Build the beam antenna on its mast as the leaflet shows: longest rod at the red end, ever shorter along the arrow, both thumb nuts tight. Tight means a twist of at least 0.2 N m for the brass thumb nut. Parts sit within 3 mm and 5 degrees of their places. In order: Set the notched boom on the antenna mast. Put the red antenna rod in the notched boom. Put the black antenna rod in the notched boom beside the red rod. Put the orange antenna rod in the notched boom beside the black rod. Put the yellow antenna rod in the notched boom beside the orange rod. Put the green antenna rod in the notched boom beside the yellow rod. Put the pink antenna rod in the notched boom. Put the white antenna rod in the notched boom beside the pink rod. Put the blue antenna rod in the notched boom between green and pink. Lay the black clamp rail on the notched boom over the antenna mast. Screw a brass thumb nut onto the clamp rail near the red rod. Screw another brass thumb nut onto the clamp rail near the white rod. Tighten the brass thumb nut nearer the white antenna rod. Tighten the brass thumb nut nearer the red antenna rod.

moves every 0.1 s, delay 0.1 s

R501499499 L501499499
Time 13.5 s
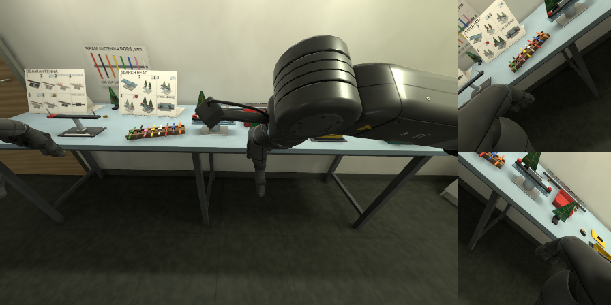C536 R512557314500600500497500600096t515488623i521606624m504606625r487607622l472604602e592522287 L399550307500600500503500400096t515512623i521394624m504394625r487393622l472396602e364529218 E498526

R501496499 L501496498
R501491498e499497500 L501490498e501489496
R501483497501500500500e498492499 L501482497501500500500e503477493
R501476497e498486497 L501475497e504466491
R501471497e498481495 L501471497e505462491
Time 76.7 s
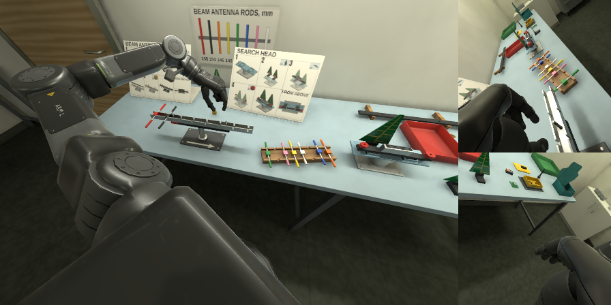C552 R634570191500600501592500539096t515488623i521606624m504606625r487607622l472604602e563526119 L488586374514599497402514514013t515473625i515433626m506457574r490460566l479461560e400543329 E545550

L564499488501498502500
L564499488501497502500
L563499487501497502500
L563500487500497502500
L563500486500498502500
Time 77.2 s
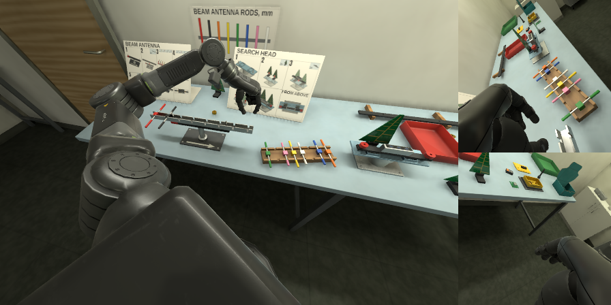C552 R634570191500600501592500539096t515488623i521606624m504606625r487607622l472604602e563526119 L517586367510599498401510510013t515473625i515433626m506457574r490460566l479461560e418560343 E545550

L564500487500498502500
L563499487501497502500
L563500488501497502500
L562500487501497502500
L562500487501498502500
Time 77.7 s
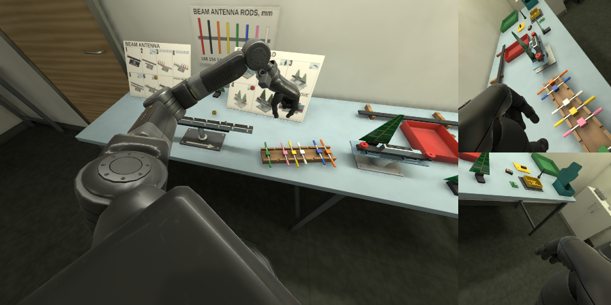C552 R634570191500600501592500539096t515488623i521606624m504606625r487607622l472604602e562526119 L546586361506600499400506506013t515473625i515433626m506457574r490460566l479461560e446568351 E545550

L561500487501498502500
L561501488500498502500
L561503487500497501500
L560508488501497501500
L558517488501498501500
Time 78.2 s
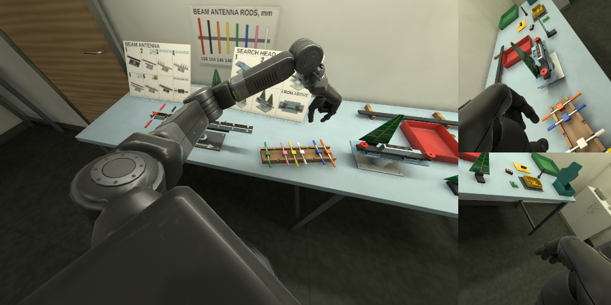C552 R634570191500600501592500538096t515488623i521606624m504606625r487607622l472604602e562526119 L575587355502600499400502502013t515473625i515433626m506457574r490460566l479461560e475568351 E545550

L552527490501498501500
L541537492500498501500
L530543495
L519545497500499500500e514515488
L511543499e506515492
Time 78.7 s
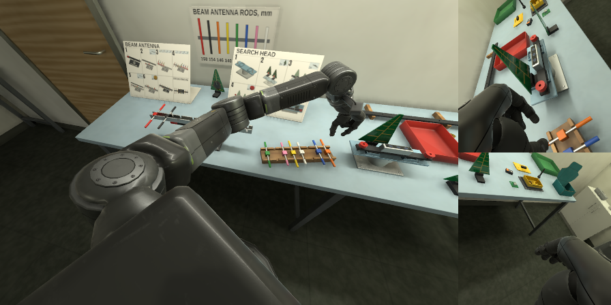C552 R633570191500600501592500539096t515488623i521606624m504606625r487607622l472604602e562526119 L596601350500600499400500499013t515473625i515433626m506457574r490460566l479461560e496570343 E545550

L504537500
L501531500
L499524501
L499517501
L499509501
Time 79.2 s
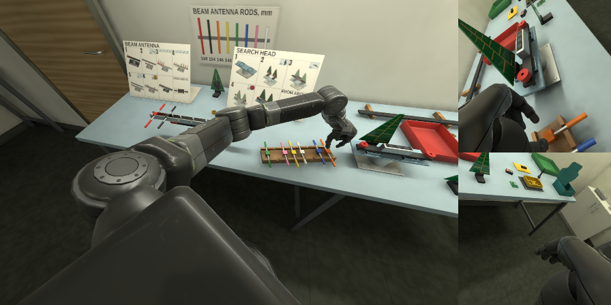C552 R633570191500600501592500539096t515488623i521606624m504606625r487607622l472604602e562526119 L598617350500600500400500499013t515473625i515433626m506457574r490460566l479461560e497577340 E545550

hold
L499500500
hold
Lt500498500i499502500
L499504501t500494499i500506499r500500499l500500499
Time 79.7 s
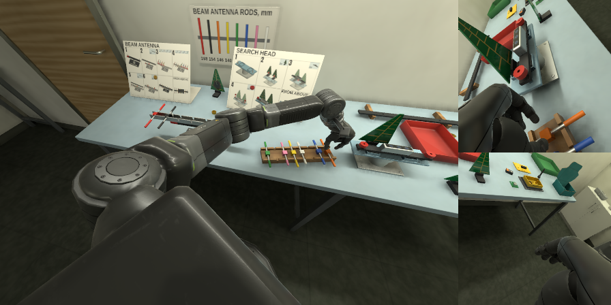C552 R633570191500600501592500539096t515488623i521606624m504606625r487607622l472604602e562526119 L598618350500600500400500499013t515473625i515433626m506457574r490460566l479461560e497578340 E545550

L498510501t500498500i500502500r499500500l501500500
L497514501l501500500
L498514501l500500501
L499510501m500500501
hold
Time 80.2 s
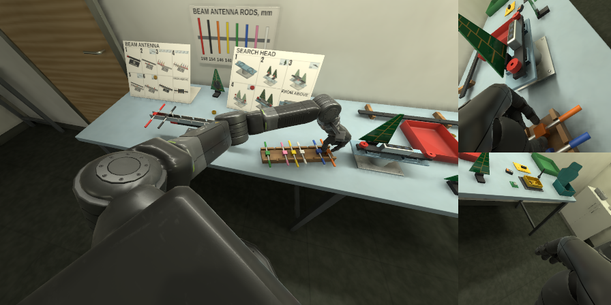C552 R633570191500600501592500539096t515488623i521606624m504606625r487607622l472604602e562526119 L597623350500600500400500499009t515471625i515436626m506457574r490460566l479461560e497580339 E545550

Lr501500500
L499499500l500500499
hold
Lt500494500i500506500
hold
Lt500494500i500507500
Lt501495498i501506498
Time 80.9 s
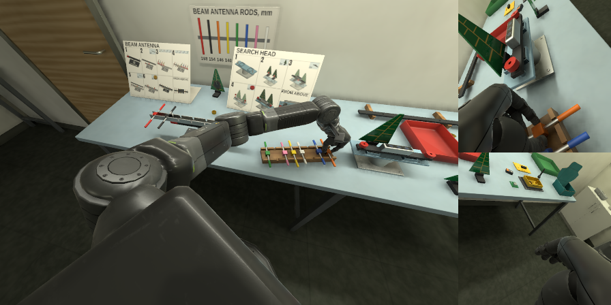C552 R633570191500600501592500539096t515488623i521606624m504606625r487607622l472604602e562526119 L597624350500600500400500499006t515468625i515438626m506457574r490460566l478461559e497580339 E545550

Lt501490497i502511496m500500497r500500498l501500498
Lt502484495i503516494r500500497
L499496501t502484495m500500497l501499497
L499487501m500500497r500500497
L499475501m500500497r500500497l500500498
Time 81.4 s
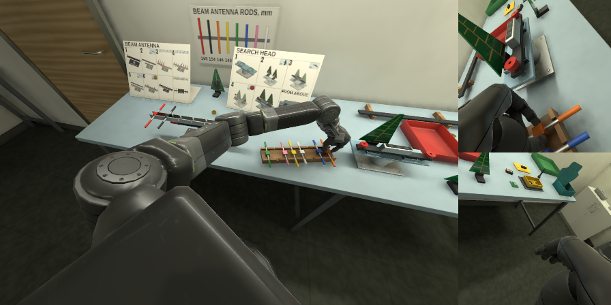C552 R633570191500600501592500539096t515488623i521606624m504606625r487607622l472604602e562526119 L597624350500600500400500499004t515467625i516440626m506457572r491460564l479461557e497580339 E545550

L498463501m500500497l500500498
L494455501m500500497r499500497l500500498
L488448503500500501500
L479445505500501501500m500500497r500499497l500499498
L469448507500502502500e479477516
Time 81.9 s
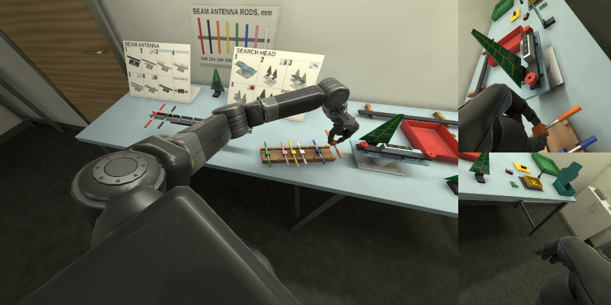C552 R633570191500600501592500539096t515488623i521606624m504606625r487607622l472604602e562526119 L595607350500600500400500499004t515467625i516440626m506456567r490460559l479460554e496574342 E545550

L459457509500502502500m500500497r500499498l500499498e470481518
L450467511500502503500
L444478512500503503500
L440487513500503503500m500499499r500499499l500499499
L438495513499503503500
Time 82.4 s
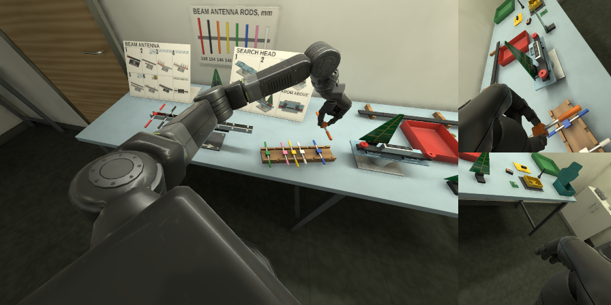C552 R633570191500600501592500539096t515488623i521606624m504606625r487607622l472604602e562526119 L577588354497600501400497502004t515467625i516440626m506456564r490459557l478459552e481566350 E545550

L438498513499503503500
L438500513499504503500
L439500514500503503500
L439501514500503503500
L438501514500503503500e446492495
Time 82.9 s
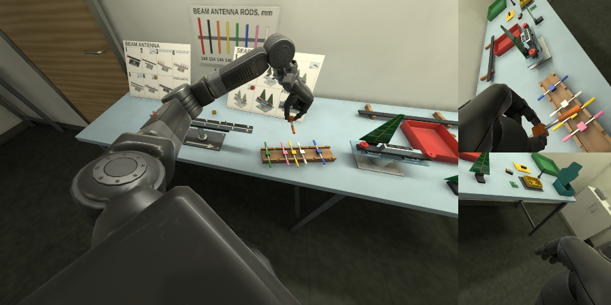C552 R634570191500600501592500539096t515488623i521606624m504606625r487607622l472604602e562526119 L548587360493600501400493507005t515467625i516440626m506455563r490458556l478458551e457567353 E545550

L438501513499503503500
L439500513499503503500
L440500513500503503500
L439500514500503504500
L439500514500503504500
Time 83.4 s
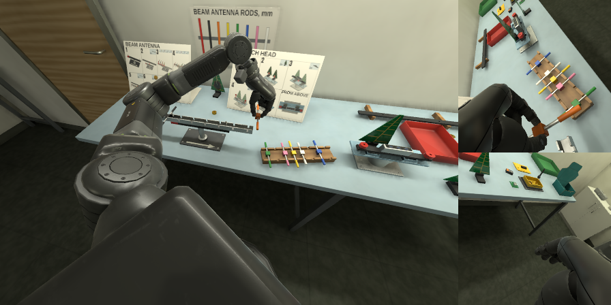C552 R634570191500600501592500539096t515488623i521606624m504606625r487607622l472604602e562526119 L519587366489599502401489511005t515467625i516440626m506455563r490458556l478458551e432563349 E545550

L440500514500503503500
L440500513500503503500
L440499513500503503500
L440499513499503503500
L440499514500503503500
